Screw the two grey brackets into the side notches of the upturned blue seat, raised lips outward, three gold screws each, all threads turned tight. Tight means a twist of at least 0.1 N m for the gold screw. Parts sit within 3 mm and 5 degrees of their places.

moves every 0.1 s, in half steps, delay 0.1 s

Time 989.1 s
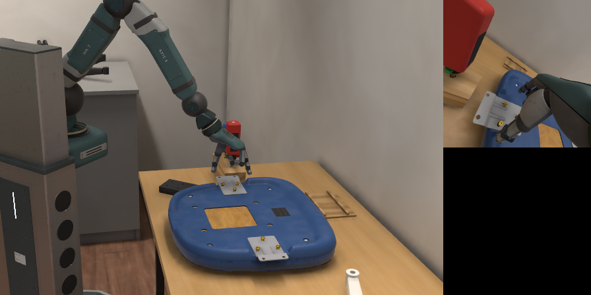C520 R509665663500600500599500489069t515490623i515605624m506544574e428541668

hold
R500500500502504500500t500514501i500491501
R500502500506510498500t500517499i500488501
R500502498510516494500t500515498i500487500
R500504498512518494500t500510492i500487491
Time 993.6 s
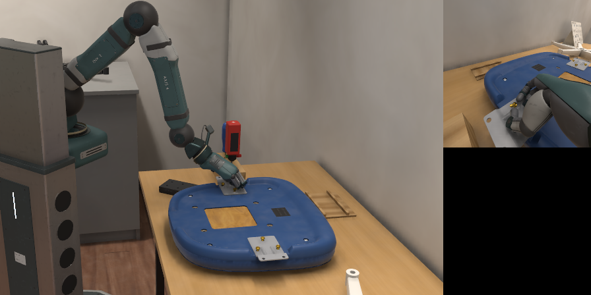C520 R513678664541581543567505426009t517530607i518564608m506543574e442553665

R500500500t500505499i500495500
hold
Ri500495500
Ri501495500
Rt501502500i501495500
Rt501497500i501494499
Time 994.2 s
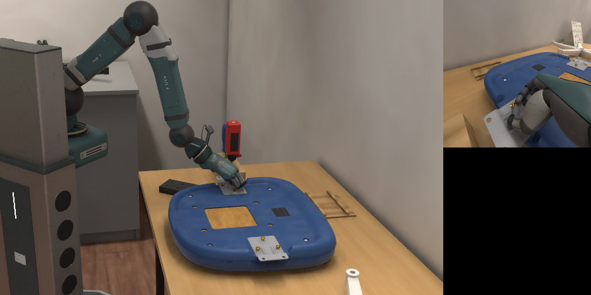C520 R513678664541581543567505426000t517535606i519556608m506543574e442553665

Rt500496500i500495499
Rt500500499i500499499m500500499
Rt500504500i500498500m500501500
hold
Rt500504500m500500501
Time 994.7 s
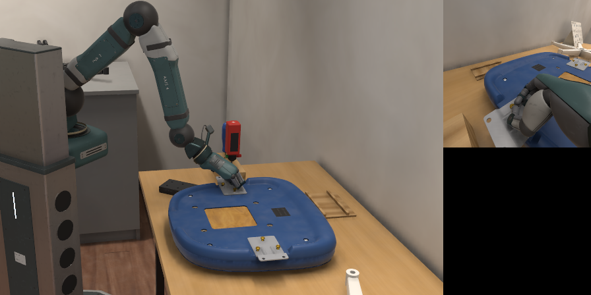C520 R513678664541581543567505426000t518536606i519552608m506544574e442553665

Rt500504500
Rt500504500
Rt500504500
Rt500504500
Rt500501499i500498499m500500499
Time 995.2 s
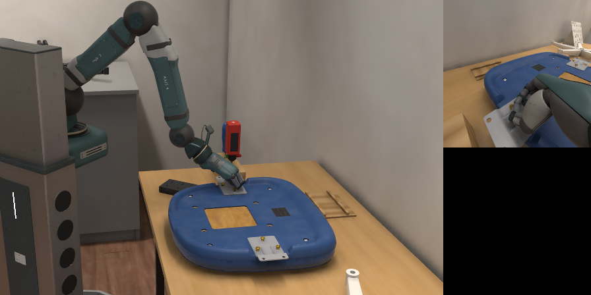C520 R513678664541581543567505426000t518540607i519552608m506543574e442553665

Rm500500498
Rm500500497
hold
Rm500500498
hold
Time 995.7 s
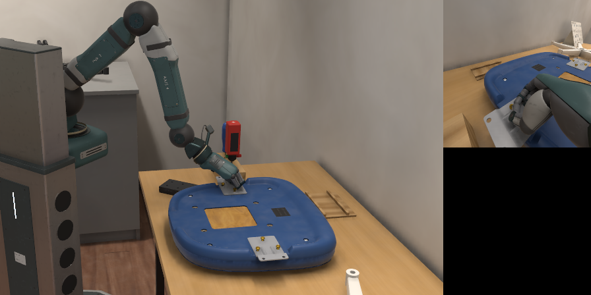C520 R513678664541581543567505426000t518539606i519551608m506543572e442553665

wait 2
R498498498
R498494496
R496492496
R494488494500502500500t500497502i500503501
R490482492t498487505i497516504m500500502
R492470492t497476506i496527505
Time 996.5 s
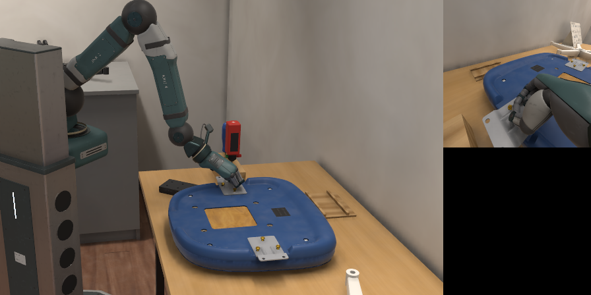C520 R512676663541581542567505426000t518539606i519552608m506543571e440551664

R496460496498498500500t496477504i496526504m500500502
R502466498494496502500t498485501m500500502
R504480498490492502500t500493500i500507500
R506490498490490502500t500497500
R508494500488490502500
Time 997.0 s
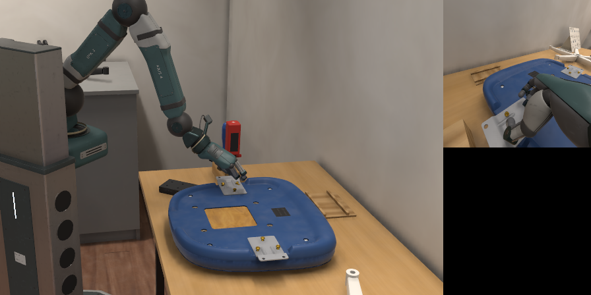C520 R512669661539583540569502428035t514512612i515582613m506543574e434546665

R506494500488488502500t501499500
R506496500488488500500
R506496498488490500500
R506496498488490502500
R506494498488490502500
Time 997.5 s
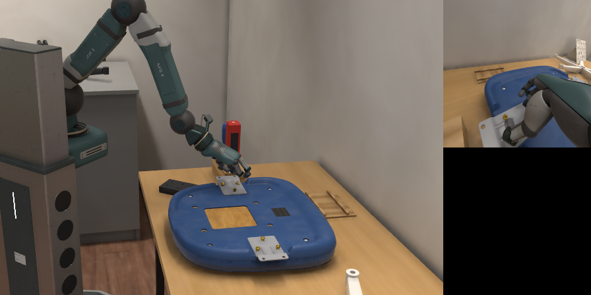C520 R513668661535587535575496435037t515511612i515582613m506543574e433546665

R506494500488490502500
R506494500488490502500
R506494500488490502500
R506494498488490500500
R504496498488490500500
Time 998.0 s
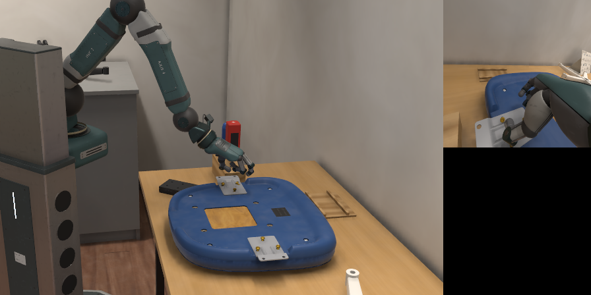C520 R515666660530591528582491444037t516511612i515582613m506543574e432545665

R504496498488490502500
R506494500488488502500
R506494500488488502500
R506496500490490502500
R504498500492494500500
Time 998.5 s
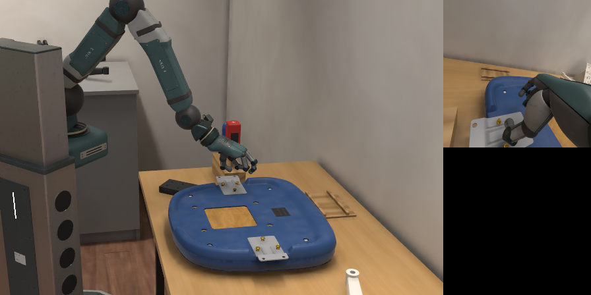C520 R516665660526594521587486453037t516511612i515582613m506543574e432545665

hold
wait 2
Rt500499501i500502502
Rt501494507i499508508
Rt502486511i499516511
Rt499481509i500518508
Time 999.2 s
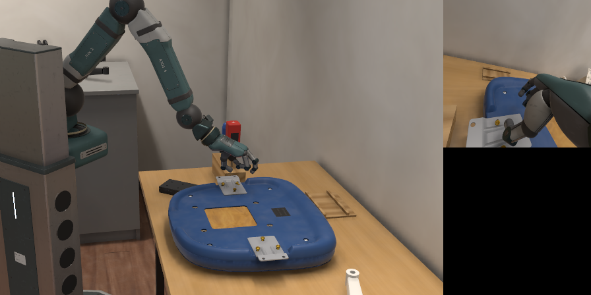C520 R516665660526594520588485455044t516507617i515589619m506543574e432545665

Rt498484504i501513502
Rt499491500
Rt500496499
hold
Rt500499500
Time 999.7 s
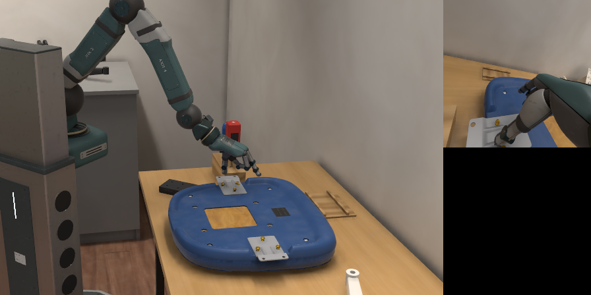C520 R516665660526594520588485455069t515489623i515602625m506543574e432545665

Rt500506502i500497501
R498500502500500502500t500517502i500488501
R498502504500498502500i500489500
R498504508i500491499
R498506508498498500500t500508499i500492499
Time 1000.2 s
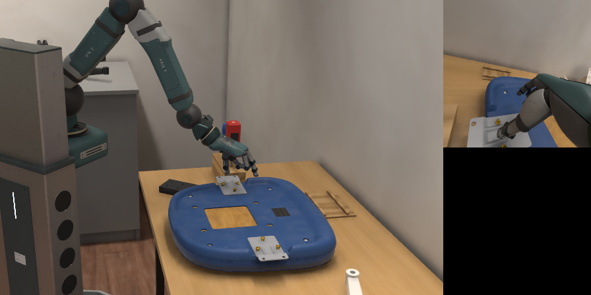C520 R516665660525595520589485456049t516503625i515590626m506543574e432545666

R496506508498498500500t500510499i500488500
R496506508498498500500t500511499i500487500
R498504508500498500500t500511500i500489500
R498504508500498500500t500509500i500495500
R498504506498498500500t500502500i500497500
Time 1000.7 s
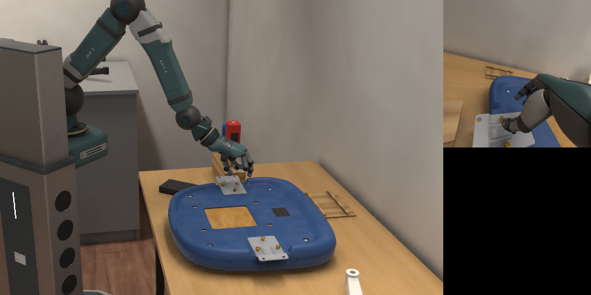C520 R515667662525595520590485458027t515517624i515574625m506543574e433545666

R496506506t500502500
R498504506500498500500t500499500i500497500
Rt500501500m500500498
Ri500499500m500500501
Rt500502500i500501500m500500501
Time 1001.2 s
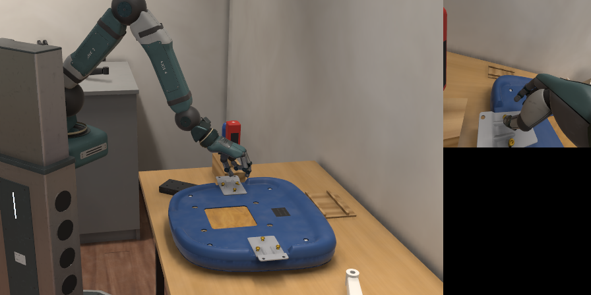C520 R515668663525595519590485459022t515520624i515572625m506543574e433545667

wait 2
R504506500
R508512500
R510514500
R508514500
R506510498
